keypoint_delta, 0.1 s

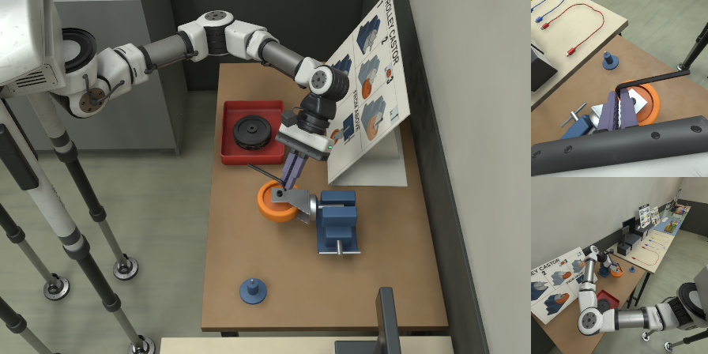R 21 988 696, -39 68 -62, -82 4 57, 5. Camera 1150, -2 81 58, 100 3 0

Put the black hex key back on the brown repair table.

R524484458478522539493522540
